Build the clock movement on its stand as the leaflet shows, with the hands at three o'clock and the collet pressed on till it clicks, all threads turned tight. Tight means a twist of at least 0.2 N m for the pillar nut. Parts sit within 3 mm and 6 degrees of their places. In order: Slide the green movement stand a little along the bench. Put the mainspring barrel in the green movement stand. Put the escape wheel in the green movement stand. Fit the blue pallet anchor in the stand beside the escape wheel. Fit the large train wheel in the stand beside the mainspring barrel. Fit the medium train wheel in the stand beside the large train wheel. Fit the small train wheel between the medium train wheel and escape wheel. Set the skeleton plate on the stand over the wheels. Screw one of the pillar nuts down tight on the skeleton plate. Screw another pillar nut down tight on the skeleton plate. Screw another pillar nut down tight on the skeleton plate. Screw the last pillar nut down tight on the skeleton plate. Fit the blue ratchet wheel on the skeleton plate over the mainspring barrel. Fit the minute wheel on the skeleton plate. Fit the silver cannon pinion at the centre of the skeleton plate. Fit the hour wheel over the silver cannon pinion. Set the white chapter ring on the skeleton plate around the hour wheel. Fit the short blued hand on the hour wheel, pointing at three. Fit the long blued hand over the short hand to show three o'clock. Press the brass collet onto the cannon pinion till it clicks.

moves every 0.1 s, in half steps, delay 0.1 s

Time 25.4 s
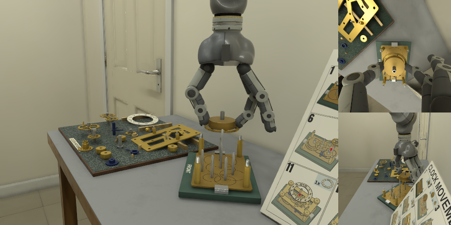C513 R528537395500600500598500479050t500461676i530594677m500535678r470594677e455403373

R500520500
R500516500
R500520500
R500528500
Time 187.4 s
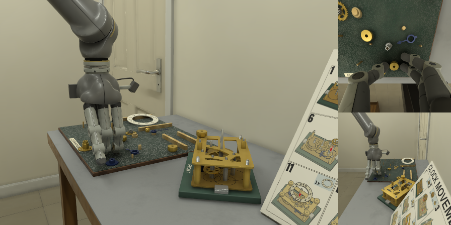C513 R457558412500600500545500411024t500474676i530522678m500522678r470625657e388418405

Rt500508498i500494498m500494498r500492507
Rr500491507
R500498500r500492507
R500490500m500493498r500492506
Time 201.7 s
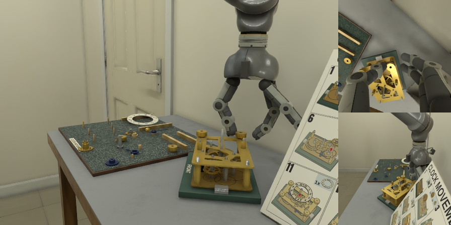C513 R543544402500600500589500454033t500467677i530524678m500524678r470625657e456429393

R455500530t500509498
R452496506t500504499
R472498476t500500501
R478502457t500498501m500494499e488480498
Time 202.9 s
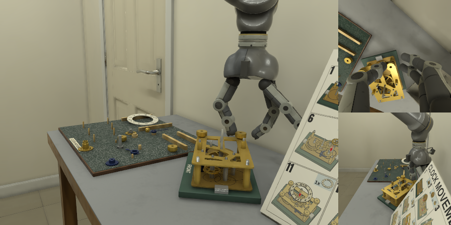C513 R544544403500600499589500454031t500468677i530524678m500523678r470625657e457430393

R455500530t500509498
R452496506t500504499
R472498476t500499500
R478504457m500495499e486480497
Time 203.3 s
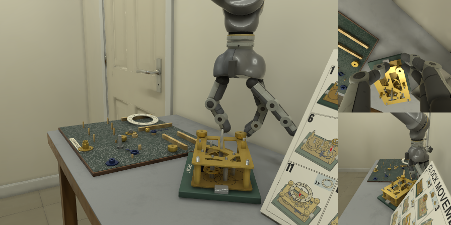C513 R538544405501600500589499454032t500476675i530524678m500531679r470625657e452427395

R474502458m500491498e488482498
R507498465m500490498e514498491
R548500467
R549502490m500498499
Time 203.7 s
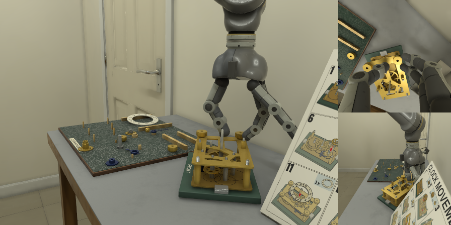C513 R538544397500600500589499453026t500474675i530525678m500523678r470625657e451424394

R526502524m500501500
R524500544m500502501
R529502549t500507499
R497504536t500509499
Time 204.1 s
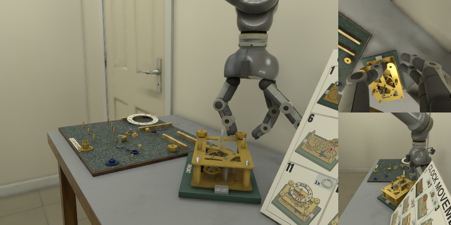C513 R543544402500600500589500454032t500467677i530524678m500523678r470625657e456429393

R454500527t500509499
R450496506t500504499
R472498476t500500499
R480504459t500498500
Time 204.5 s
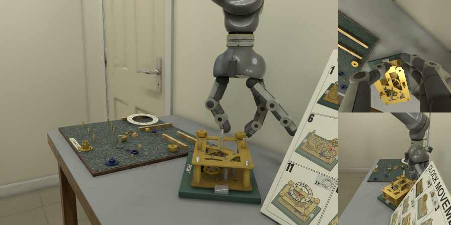C513 R538544405501600500589499454033t500476676i530524678m500532680r470625657e452427395

R476502458m500490497
R507500465m500490497e512500490
R545500469m500492497e538522485
R547502491m500498499e533526490
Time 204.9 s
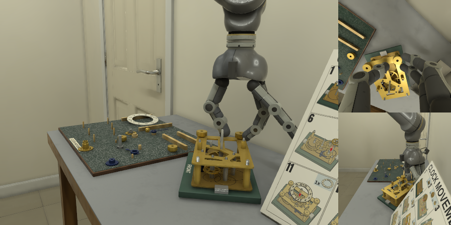C513 R538544397500600500588500453025t500474676i530525678m500523677r470625657e451424394

R528500522m500502501e516524501
R524500542
R527502546t500507499
R497504536t500509498
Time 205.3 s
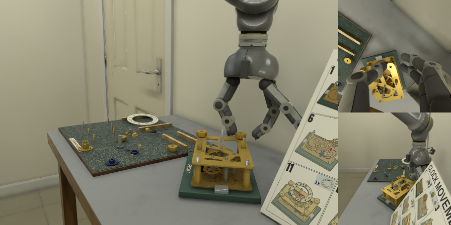C513 R543544402500600500589500454032t500468677i530524678m500523678r470625657e456429393

R456500528t500508498
R452496506t500504499
R472498476t500499500
R478504459
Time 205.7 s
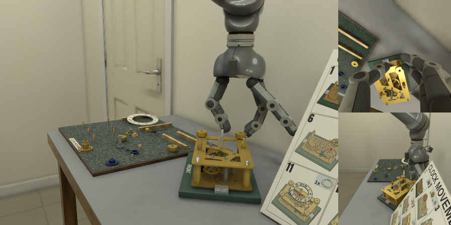C513 R538543405501600500589499454032t500476675i530524678m500531680r470625657e451427395

R472502459m500491498
R494500478m500490498
R525502489m500491498
R524502491
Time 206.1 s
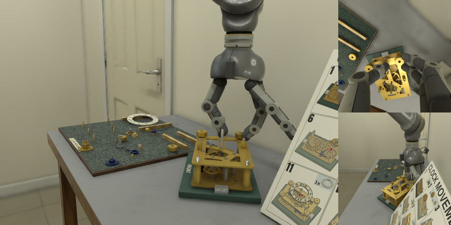C513 R536544399500600500589500453028t500474676i530525678m500525678r470625657e451423394

R511498496m500498499
Rm500502500
Rm500503501
Rm500503501
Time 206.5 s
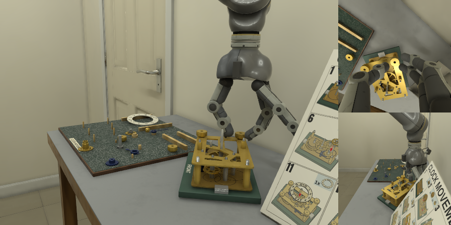C513 R538544398500600500588500453025t500474676i530524678m500522677r470625657e453425393

hold
hold
R500502500t500503500i500496500m500496500
Rt500504500i500495500m500495500
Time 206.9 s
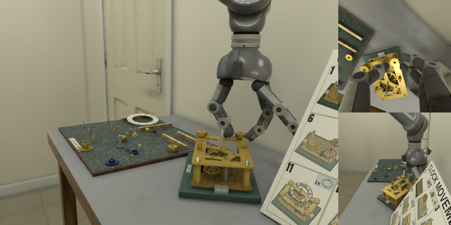C513 R538544398500600500588500453026t500474676i530524678m500524678r470625657e453425393

Rt500504500i500495500m500495500
Rt500504500i500495500m500495500
Rt500504500i500495500m500495500
Rt500504500i500495500m500495500
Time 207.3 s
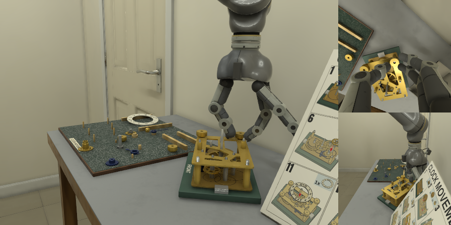C513 R538544398500600500588500453016t500478676i530518678m500518678r470625657e453425393

Rt500499500i500495500m500495500
Ri500495500m500500499
Ri500495500m500500499
Ri500494500
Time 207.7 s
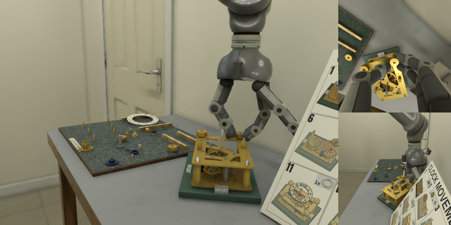C513 R539544398500600500588500453015t500478676i530512678m500516678r470625657e453425393

Rt500504499i500496499m500496499r500499501
Rt500514495i500490495m500488496r500494505
Rt500516494i500489494m500487495r500493506
Rt500517493i500487494m500487495r500492506
Rt500519492i500486493m500485494r500492506
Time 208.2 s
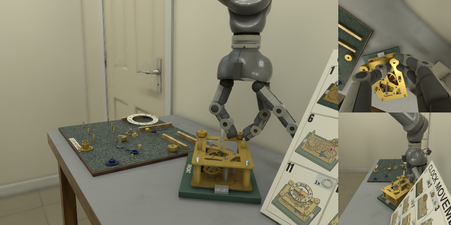C513 R538544398500600500588500453010t500481675i530509678m500514678r470619661e453425393

Rt500521491i500484492m500482493r500492506
Rt500523489i500482491m500480491r500492505
Rt500524488i500481490m500479490r500492505
Rr500492505
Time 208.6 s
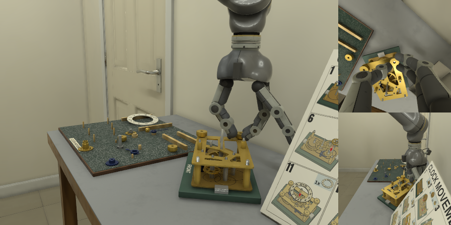C513 R538544398500600500588500453009t500482675i530509677m500514678r470611668e453425393

Rr500492505
R500500500500502500500r500492505
R500500502500514500500r500493504
R498500502500528500500
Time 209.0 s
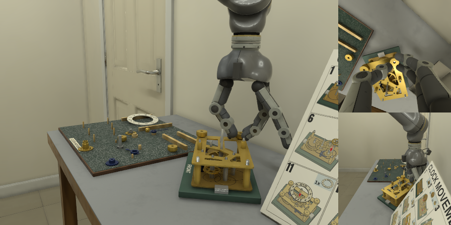C513 R538544398500600500587500451008t500482674i530508677m500514677r470600674e453426394

R498500502500534500500e485512515
R498500502500534500500
R497500504500536498500t500518492i500487494m500482492r500498500
R497500504500536498500t500514494i500489495m500485493
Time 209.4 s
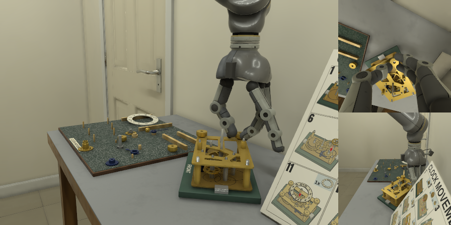C513 R538544398499600500575500433008t500483674i530507677m500514677r470597676e451428396

R497500504500536500500t500517492i500487494m500482492r500498500
R500500502500534500500t500520491i500485493m500480491
R500500502500534500500t500522489i500483491m500478489
R499500504500536500500
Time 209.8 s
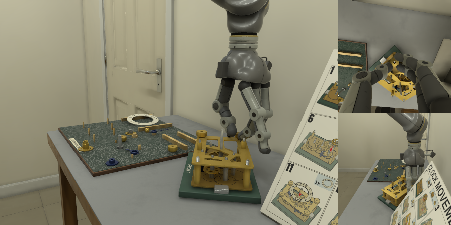C513 R537544399500600500552500414008t500483674i530507677m500514677r470594676e449431399

R499500504500536500500i500484492
R500500502500536498500m500478490
R500500502500536498500
R500500502500534500500e491518512
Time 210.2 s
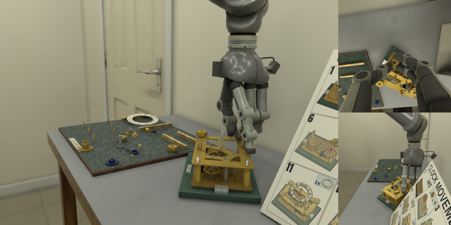C513 R537544400500600500530500405007t500483674i530507676m500514677r470594676e448432400

R500502502500522500500t500519492i500486493
R500508502t500517492i500487493m500482492r500501500
hold
hold
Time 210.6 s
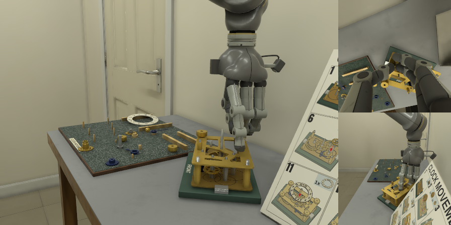C513 R537543400500600500514500401001t500488672i530503675m500512677r470595676e446434402

R500506500t500515493i500490494m500484493r500502499
R500504500t500503499i500502499m500495497r500514493
R500502500t500490503i500517502m500508501r500523486
R500500500498498500500t500484504i500522503m500513501r500521486
R500500498498486500500t500482505i500524504m500514502r500515489
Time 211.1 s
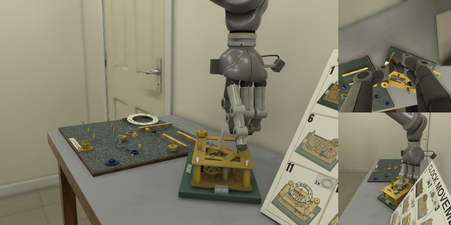C513 R537543400500600500514500401003t500488672i530505674m500514677r470608670e446434402

R500502498500472500500t500484504i500511502m500508501r500510492
R501500496500464500500t500494501
R501498494500464500500t500499500i500499500m500499500
R503500496500466500500t500502500m500499500
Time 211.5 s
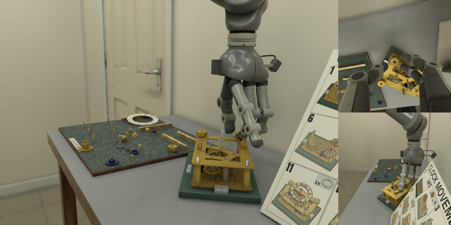C513 R537543400500600500532500405032t500470676i530526678m500526678r470624658e447432400

R503500496500466500500t500502500
R501500496500464500500
R503500496500464500500
R502498498500466500500
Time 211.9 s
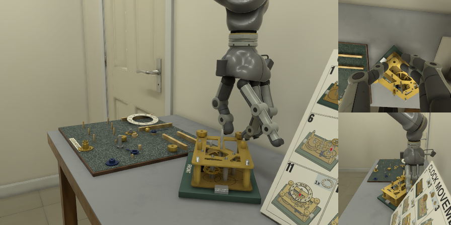C513 R537543399500600500556500417030t500472676i530525678m500525678r470624657e449429398

R503500496500466500500e506494493
R503500496500466500500
R502500498500466500500
R502498498500466500500
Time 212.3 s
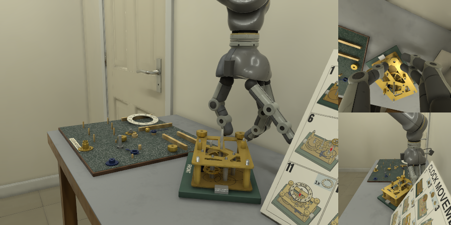C513 R538543398500600500576500435029t500472676i530525678m500525678r470624657e451427396

R502500498500468500500
R502504498500480500500
R500506498
hold
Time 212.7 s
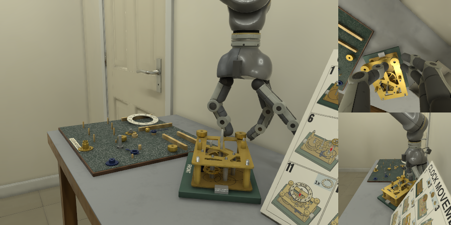C513 R538544398500600500588500453029t500472676i530525678m500525678r470624657e453425393

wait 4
R500500500
hold
hold
R500502500t500506500i500495500m500495500
R500504500
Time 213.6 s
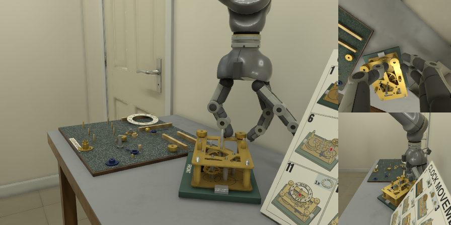C513 R538544398500600500588500453029t500472676i530525678m500525678r470624657e453425393

Rt500506500i500495500m500495500
Rt500506500i500494500m500495500
Rt500506500i500495500m500495500
Rt500506500i500494500m500495500
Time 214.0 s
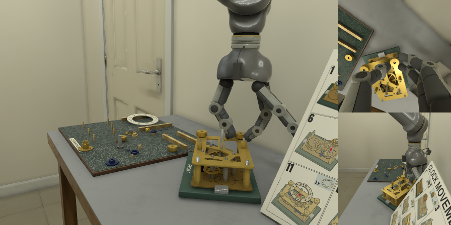C513 R538544398500600500588500453016t500479676i530518678m500518678r470624657e453426393

Rt500500499i500494500m500495500
Ri500494499m500500499
Ri500494500m500500499
Ri500495500
Rt500505499i500497499m500496499r500500501
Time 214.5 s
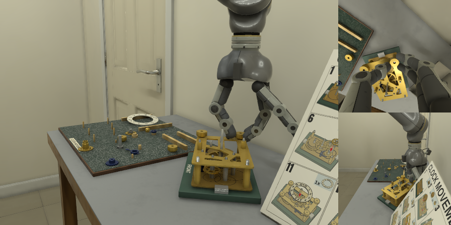C513 R538544398500600500588500453015t500479676i530511679m500517678r470624657e453426393

Rt500515494i500490495m500488496r500494505
Rt500517493i500489494m500487495r500493506
Rt500518493i500488494m500486495r500489509
Rt500520491i500486493m500485493r500493505
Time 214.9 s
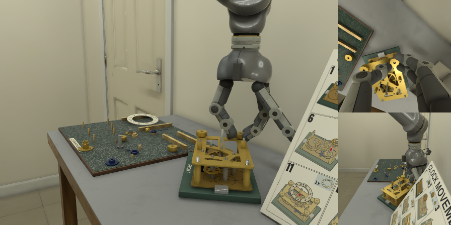C513 R538545398500600500588500453010t500481675i530509677m500515677r470616664e453426393

Rt500522490i500485492m500483493r500495503
Rt500524488i500483491m500481491r500498501
Rt500525488i500482491m500480491r500501499
Rr500503498
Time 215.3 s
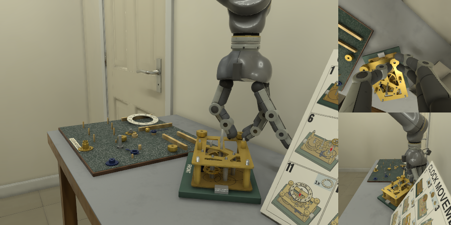C513 R538545398500600500588500453009t500482675i530508677m500514677r470604673e453426394

hold
R500498500500502500500
R500498500500514500500
R498498502500528500500
R498498502500534500500
